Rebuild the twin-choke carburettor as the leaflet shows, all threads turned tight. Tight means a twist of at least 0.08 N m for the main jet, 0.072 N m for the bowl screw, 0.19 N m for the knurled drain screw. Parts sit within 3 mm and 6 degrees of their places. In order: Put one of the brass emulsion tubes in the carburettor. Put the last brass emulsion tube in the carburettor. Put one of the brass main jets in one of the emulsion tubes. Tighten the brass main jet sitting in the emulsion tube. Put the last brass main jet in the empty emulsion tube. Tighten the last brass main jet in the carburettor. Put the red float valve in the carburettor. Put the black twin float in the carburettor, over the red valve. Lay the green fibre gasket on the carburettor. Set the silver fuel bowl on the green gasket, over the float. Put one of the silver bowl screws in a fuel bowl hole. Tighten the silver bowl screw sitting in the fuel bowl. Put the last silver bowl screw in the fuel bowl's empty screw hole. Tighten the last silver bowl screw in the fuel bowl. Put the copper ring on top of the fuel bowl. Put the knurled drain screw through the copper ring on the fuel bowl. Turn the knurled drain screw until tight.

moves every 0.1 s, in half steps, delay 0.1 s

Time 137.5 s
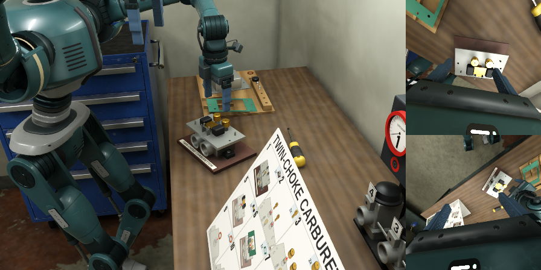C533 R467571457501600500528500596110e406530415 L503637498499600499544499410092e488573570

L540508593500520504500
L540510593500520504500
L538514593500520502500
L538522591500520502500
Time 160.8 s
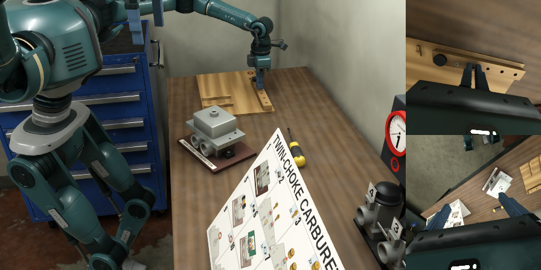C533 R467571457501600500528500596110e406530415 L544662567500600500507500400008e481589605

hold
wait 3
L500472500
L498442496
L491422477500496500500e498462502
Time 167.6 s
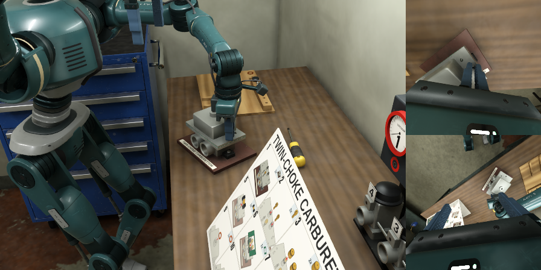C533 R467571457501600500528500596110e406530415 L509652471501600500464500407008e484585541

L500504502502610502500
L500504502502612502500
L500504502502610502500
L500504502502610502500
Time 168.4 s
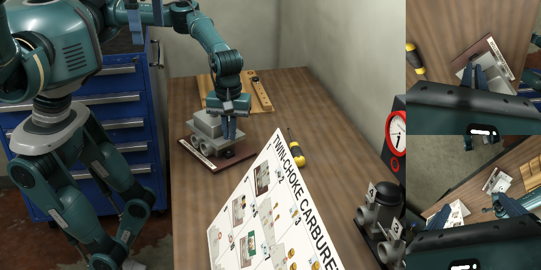C533 R467571457501600500528500596110e406531415 L509652471501600500408501540008e484587541

L500502502502610502500
L500502502502610502500
L502502502502610502500
L502502502502610502500
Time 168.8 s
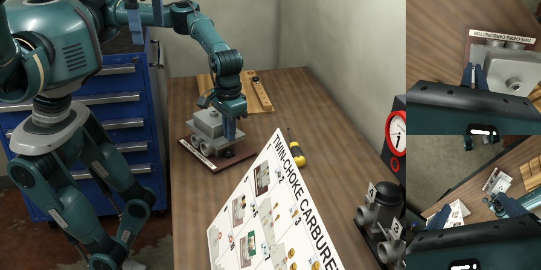C533 R467571457501600500528500596110e406531415 L509652471501600500466501594008e484588542

L502502502502608502500
L502502500502610502500
L502502500502610502500
L502502500502610500500
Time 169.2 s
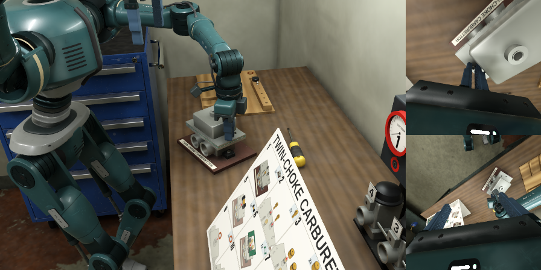C533 R467571457501600500528500596110e406530415 L509652471500600500544500590008e484588542

L502502500500600500500
L500502500500566500500
hold
hold
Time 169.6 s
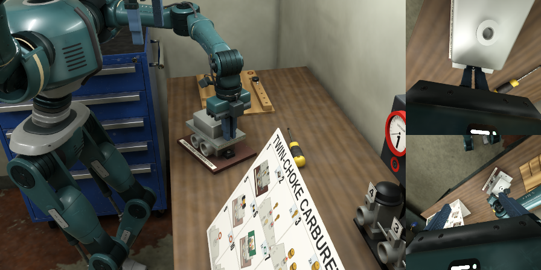C533 R467571457501600500528500596110e406530415 L509652471500600500586500550008e484589542

hold
L502502500504500502500
L502502500508500505510
L502502500506498504505
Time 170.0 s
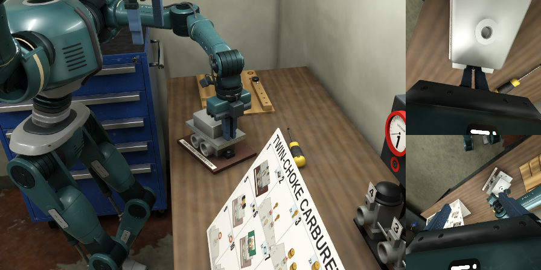C533 R467571457501600500528500596110e406530415 L509652471499600502587500550009e484589541

L500500498502492502500
L500500498502456498500
L500500498502418494500
L502502500502400494500
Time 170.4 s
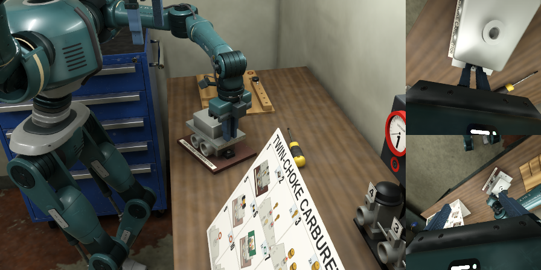C533 R467571457501600500528500596110e406530415 L509652471498600504574499567013e482589538

L502502500500396494500
L502502500500396494500
L502502500502394494500e500490498
L500500500502396496500
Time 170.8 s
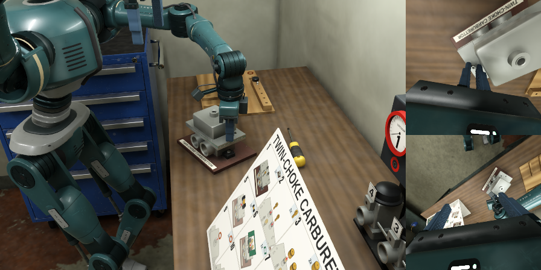C533 R467571457501600500528500596110e406530415 L509652471498600504506497600013e483589539

L500500500502396494500
L500500500502394494500
L500500500500394494500
L500500498500394494500
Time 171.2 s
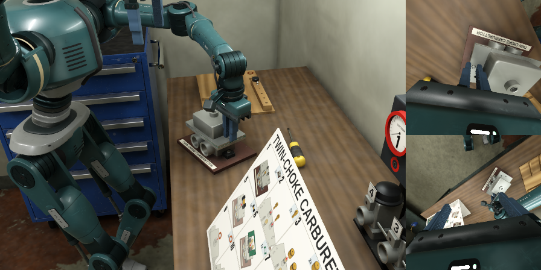C533 R467571457501600500528500596110e406530415 L509652471498600504428496570013e482587538

L500500500502394494500
L500500500502394494500
L500500500502396494500
L500500500500396494500
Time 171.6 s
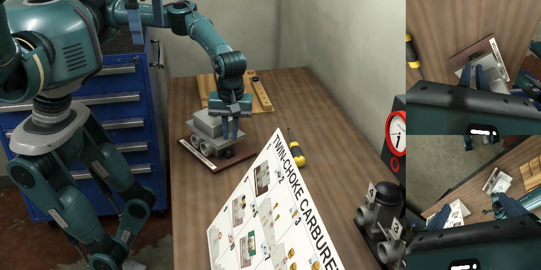C533 R467571457501600500528500596110e406530415 L509652471498600504400498509013e482587538

L500500500500396494500
L500500500502396496500
L500500500502394496500
L500500500502394494500
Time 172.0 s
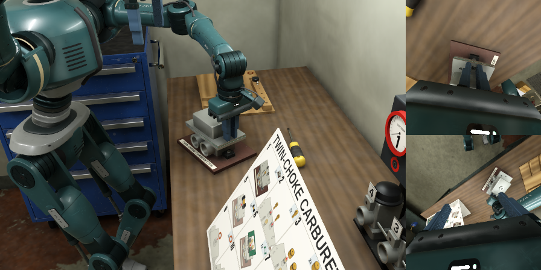C533 R467571457501600500528500596110e406530415 L509652471497600504423500437013e482586538

L500500500502396494500
L500500500500396494500
L500500500500394494500
L500500500502396494500
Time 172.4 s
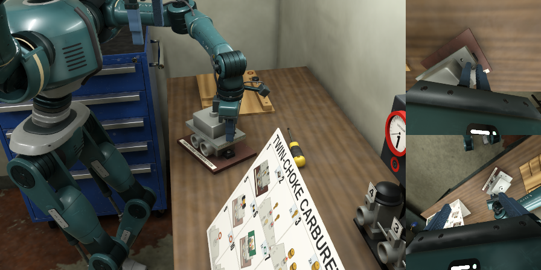C533 R467571457501600500528500596110e406530415 L509652471498600504489503401013e482585538

L500500500502396496500
L500500498502394496500
L500500500502402494500
L500500500500440496500
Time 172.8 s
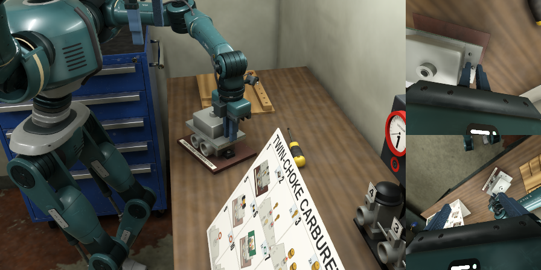C533 R467571457501600500528500596110e406530415 L509652471498600504567505426013e482584537

L500500500500478498500
L500500500500496500500
L500500500500500500487
hold
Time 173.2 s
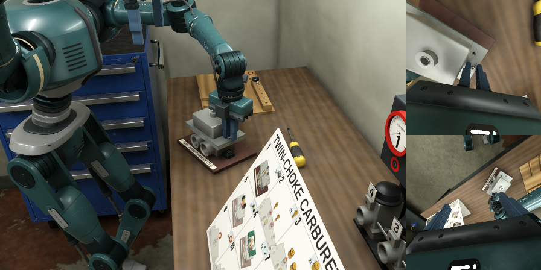C533 R467571457501600500528500596110e406530415 L509652471498600504575504434013e482584538

hold
hold
L502500498500508500500
L502500498500544502500
